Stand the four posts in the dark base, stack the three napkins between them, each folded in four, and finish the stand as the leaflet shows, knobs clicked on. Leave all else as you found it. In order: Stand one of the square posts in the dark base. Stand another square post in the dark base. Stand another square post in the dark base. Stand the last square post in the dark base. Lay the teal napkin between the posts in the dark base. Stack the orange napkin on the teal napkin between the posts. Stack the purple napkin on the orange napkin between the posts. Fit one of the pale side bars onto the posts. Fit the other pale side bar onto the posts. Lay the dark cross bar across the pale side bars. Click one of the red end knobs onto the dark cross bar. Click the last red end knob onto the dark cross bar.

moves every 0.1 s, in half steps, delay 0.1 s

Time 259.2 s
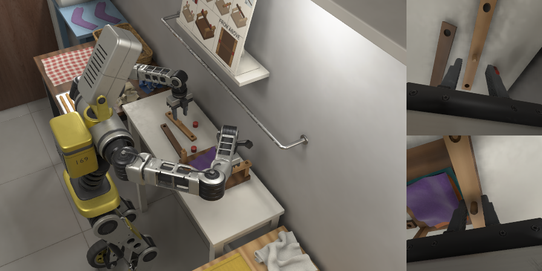C543 R534842557500600500547500411027e516776488 L485848646500600500581500558044e420803675

hold
hold
R500500500500500500519
hold
hold
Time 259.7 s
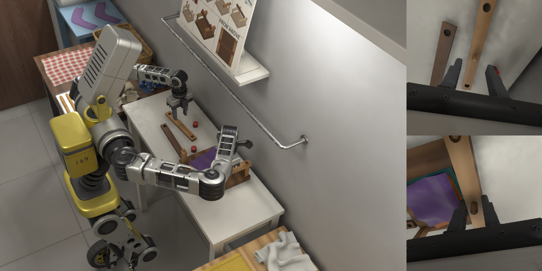C543 R534842557500600500547500412031e516776488 L485848646500600500581500558044e420803675

hold
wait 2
R500492500 L500504500
R500484500 L500508500
R500474500 L500512500
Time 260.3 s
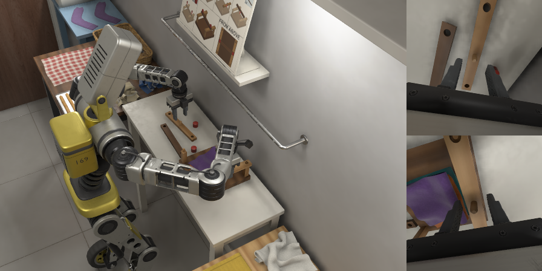C543 R534841557500600500547500412046e516776488 L485848646500600500581500558044e420803675

R500468500 L500514500
R500464500 L500516500
R500466500 L500518500
R500472500 L500518500
